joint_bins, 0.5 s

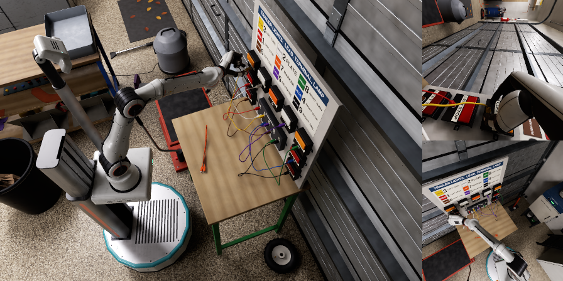R joints -33 24 89 -83 -21 22, 722 496 355, 83 19 -53, -15 98 12, 14, tips 22 42 177, 21 91 178, 9 62 104, -14 58 93, -30 56 83. Torso joints 578. Base. Camera 557 -707 1564, -2 53 -85, 100 -5 -5

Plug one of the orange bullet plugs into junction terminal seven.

113 69 205 201 139 53 25 128 128 128 129 127 128 128 128 129 128 128 128 128 128 129 128 128 128 128
